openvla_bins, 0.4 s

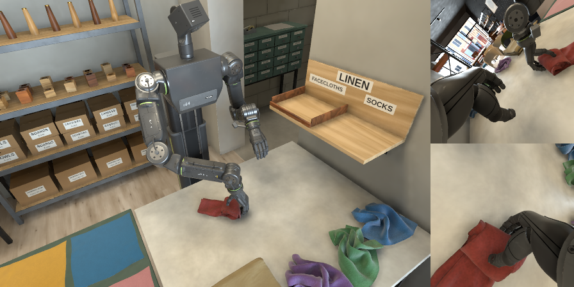R 85 273 1119, -39 71 59, 91 38 14, 50, tips 12 8 104, 18 71 105, 4 71 105, -10 70 102, -23 72 92. L 190 50 1167, 20 90 38, -13 -36 92, 44, tips 12 -11 104, 18 -67 105, 4 -68 105, -11 -68 102, -23 -70 91. Base. Camera 907, -8 -81 -58

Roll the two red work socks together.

122 128 129 128 127 129 109 129 136 128 128 123 128 128 125 128 128 123 128 128 124 128 128 128 128 128 128 128 139 128 128 128 128 128 128 128 128 128 128 128 128 128 128 128 128 128 128
